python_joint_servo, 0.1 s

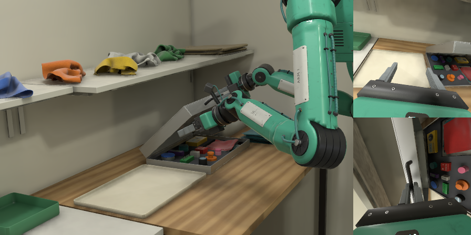R joints -13 -1 -8 123 -8 -46 96, 543 -191 246, 90 4 -44, -44 -1 -90, 10. L joints -15 28 -31 126 -27 -47 47, 465 169 206, 88 -11 -45, -13 -99 0, 80. Torso joints 842. Base. Camera -280 1518 585, 50 -84 -21, -87 -50 -4
right.servo_j([-0.218, -0.016, -0.139, 2.140, -0.143, -0.809, 1.679])
right.gripper.move(0.010)
left.servo_j([-0.260, 0.482, -0.540, 2.192, -0.469, -0.818, 0.829])
left.gripper.move(0.080)
torso.move(0.842)
base.move(0.000, 0.000, 0.000)

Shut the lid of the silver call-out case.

right.servo_j([-0.255, -0.011, -0.145, 2.144, -0.150, -0.835, 1.692])
right.gripper.move(0.008)
left.servo_j([-0.262, 0.499, -0.536, 2.198, -0.446, -0.822, 0.824])
